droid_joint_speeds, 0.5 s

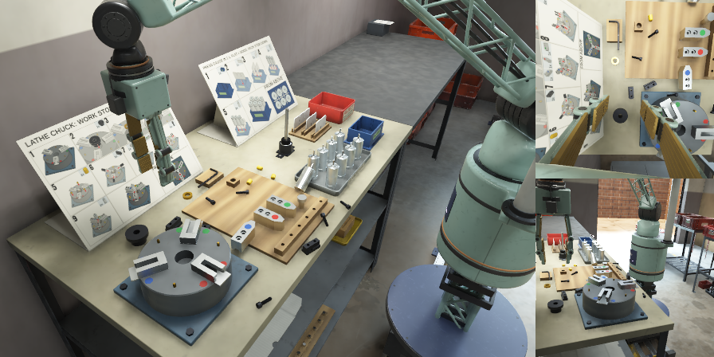R joints -42 50 64 0 68 139, 744 650 180, -2 -2 -100, -99 12 1, 74. Torso joints 77. Base. Camera 94 1133 701, 45 -67 -58, -83 -56 1

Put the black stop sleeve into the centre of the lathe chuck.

[-0.07, 0.20, -0.30, 0.01, 0.10, 0.31, 0.58, 0.000, 0.000, 0.000, 0.000]
